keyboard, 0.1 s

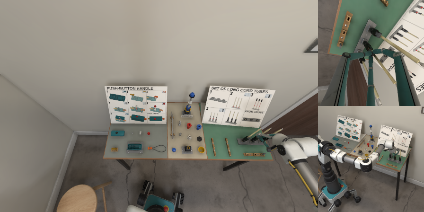R 642 891 325, 4 88 47, 3 -47 88, 6, tips 0 -4 199, 12 6 199, -10 5 199. Base. Camera 1011, -1 84 54, 100 1 0

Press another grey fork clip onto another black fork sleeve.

> f4 x6
